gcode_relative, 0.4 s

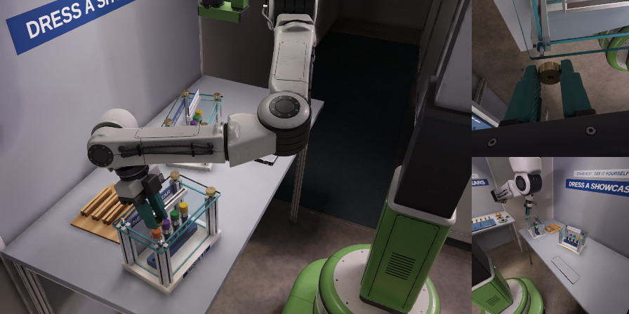R 461 454 235, -31 2 -95, -6 -100 0, 25. Base. Camera 37 965 906, 32 -72 -61, -91 -42 1

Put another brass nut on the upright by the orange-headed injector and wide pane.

G91 G1 X-5.2 Y7.0 Z-21.9 A0.0 B0.0 C3.3 S0.4
